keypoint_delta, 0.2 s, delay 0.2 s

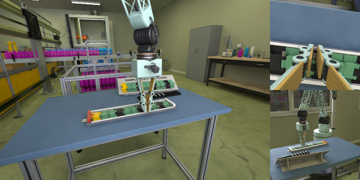R 52 284 588, 0 100 -1, -95 0 -30, 9. Camera 324, -1 31 95, 100 3 0

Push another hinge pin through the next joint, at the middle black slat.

R499500506490500499506500504
